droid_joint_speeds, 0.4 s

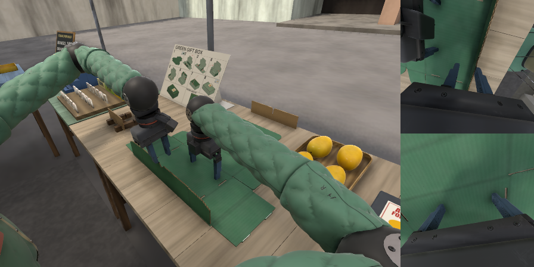R joints 91 35 -89 114 91 -91 79, 667 -36 15, 0 0 -100, 1 -100 0, 109. L joints 103 36 -92 130 96 -87 4, 549 28 93, 11 -2 -99, -99 -1 -11, 36. Torso joints 462. Base. Camera 298 -484 513, 53 66 -53, 76 -65 -5

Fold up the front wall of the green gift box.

[0.00, 0.00, 0.00, 0.00, 0.00, 0.00, 0.00, 0.00, -0.15, 0.26, -0.02, 0.20, -0.79, 0.38, -0.03, 0.86, 0.000, 0.000, 0.000, 0.000]
